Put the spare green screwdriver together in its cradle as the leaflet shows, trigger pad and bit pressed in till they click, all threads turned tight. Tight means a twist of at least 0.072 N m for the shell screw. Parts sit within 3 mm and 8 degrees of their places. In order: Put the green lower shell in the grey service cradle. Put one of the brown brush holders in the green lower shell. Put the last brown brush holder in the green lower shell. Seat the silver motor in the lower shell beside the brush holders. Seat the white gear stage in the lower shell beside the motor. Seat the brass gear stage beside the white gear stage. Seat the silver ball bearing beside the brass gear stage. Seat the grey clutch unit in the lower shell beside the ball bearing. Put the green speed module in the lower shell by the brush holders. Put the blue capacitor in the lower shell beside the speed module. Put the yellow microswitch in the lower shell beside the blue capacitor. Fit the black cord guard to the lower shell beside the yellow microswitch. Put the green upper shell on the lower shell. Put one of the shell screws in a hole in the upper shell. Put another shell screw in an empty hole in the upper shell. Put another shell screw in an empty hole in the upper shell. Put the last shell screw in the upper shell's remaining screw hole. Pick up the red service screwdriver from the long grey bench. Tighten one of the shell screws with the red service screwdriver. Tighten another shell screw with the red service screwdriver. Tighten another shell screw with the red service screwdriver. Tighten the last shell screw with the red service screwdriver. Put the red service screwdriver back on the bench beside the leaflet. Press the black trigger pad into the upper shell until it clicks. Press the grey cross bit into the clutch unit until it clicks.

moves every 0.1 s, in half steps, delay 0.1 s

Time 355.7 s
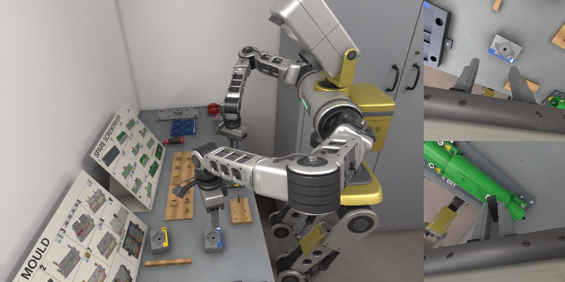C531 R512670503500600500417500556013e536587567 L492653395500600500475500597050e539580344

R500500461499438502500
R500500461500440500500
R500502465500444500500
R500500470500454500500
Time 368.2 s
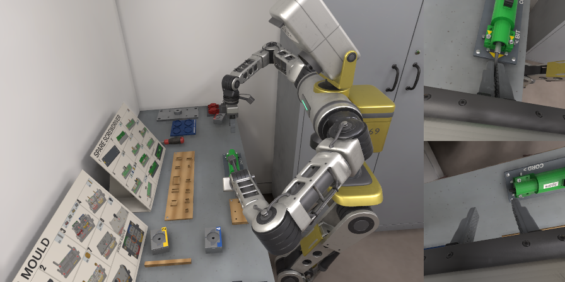C531 R513657534500600500504500400055e564588584 L513681462497572570600500503004e528620356

L501500492
L500498504
L499500513
L499500513e499512508
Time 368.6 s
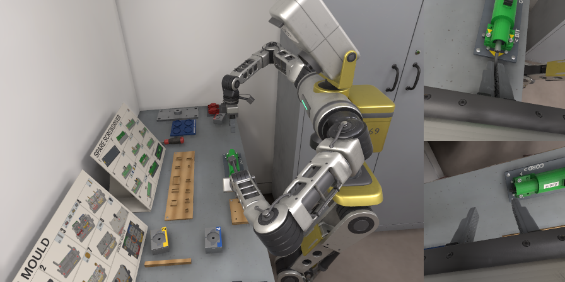C531 R513657534500600500504500400055e564588584 L513681461497571570600500503004e529620355

hold
hold
hold
hold
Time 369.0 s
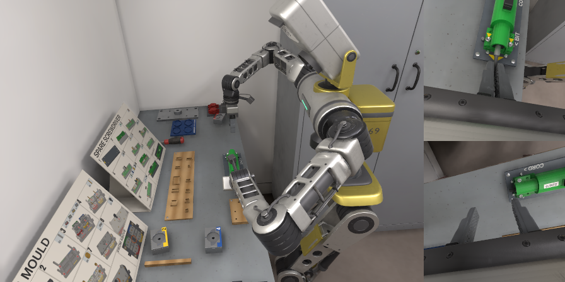C531 R513658534500600500504500400055e564588584 L513681463497571570600500503004e528622357

L500500509
L499500517e497516512
L499500522e498522514
L497502521e500524515
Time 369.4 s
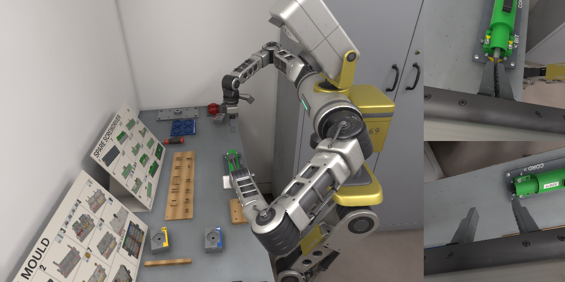C531 R513658534500600500504500400055e564588584 L513681465498571570600500503004e528623358

L498504519e499522517
L498506525e498522519
hold
hold
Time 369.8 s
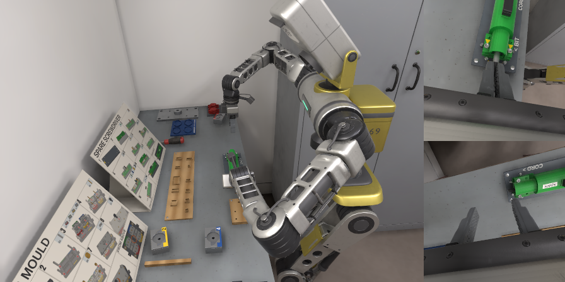C531 R513657534500600500504500400055e563588584 L513681466498572570600500503004e529627359

L498506523
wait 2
L499504517
L500502509e505514502
L499500502e512516497
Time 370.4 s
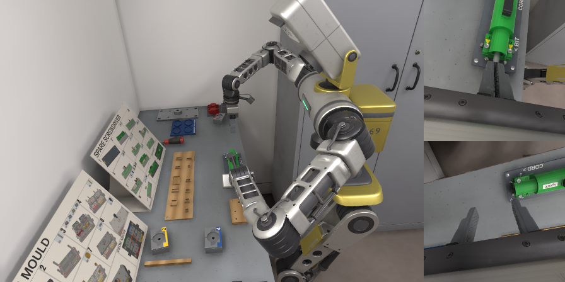C531 R513657534500600500504500400055e563588584 L513681466498572570600500503004e529627359

L500498496e511510494
Le509506495
R498500499 L501500498
hold
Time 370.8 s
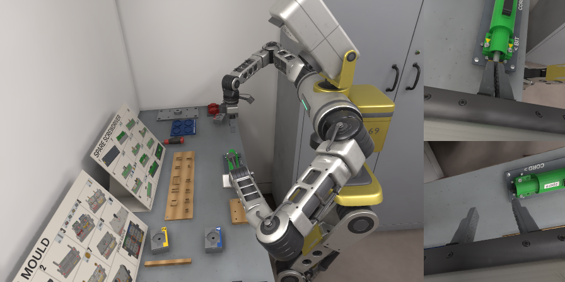C531 R513658534500600500504500400055e564588584 L513681466498571570600500503004e531629358

hold
R502500501
hold
hold
